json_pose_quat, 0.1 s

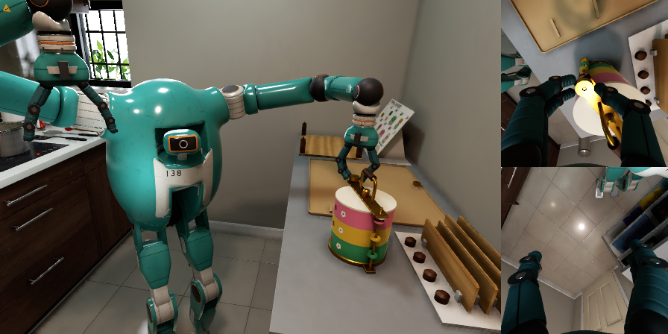R 288 -301 356, 0 0 -100, 0 100 0, 126, tips 0 -75 146, 12 74 147, -12 74 147. L 495 365 187, 0 -1 -100, 94 34 0, 27, tips 0 23 145, 12 -21 146, -12 -21 146. Base. Camera 992 -353 519, -76 54 -36, 57 82 3
{"right": {"position": [0.288, -0.301, 0.356], "rotation": [0.001, 0.000, -1.000, 0.002], "gripper": 0.126, "thumb": [0.000, -0.075, 0.146], "index": [0.012, 0.074, 0.147], "middle": [-0.012, 0.074, 0.147]}, "left": {"position": [0.495, 0.365, 0.187], "rotation": [0.004, 0.574, 0.819, -0.002], "gripper": 0.027, "thumb": [0.000, 0.023, 0.145], "index": [0.012, -0.021, 0.146], "middle": [-0.012, -0.021, 0.146]}, "base": [0.000, 0.000, 0.000]}

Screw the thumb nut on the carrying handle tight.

{"left": {"rotation": [0.002, 0.367, 0.930, -0.003], "middle": [-0.012, -0.022, 0.146]}}
